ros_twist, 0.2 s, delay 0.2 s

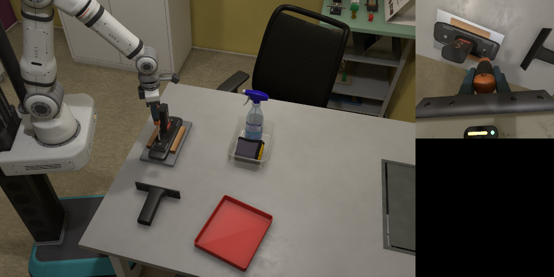R 423 5 229, 0 0 -100, 9 -100 0, 32. Base. Camera 551 -1079 1199, 4 69 -72, 100 -7 -1

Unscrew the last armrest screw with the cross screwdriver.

twist: {linear: {x: -0.001, y: 0.000, z: -0.002}, angular: {x: 0.03, y: -0.01, z: -2.00}}
gripper: {position: 0.022}
cmd_vel: {linear: {x: 0.000, y: 0.000}, angular: {z: 0.00}}
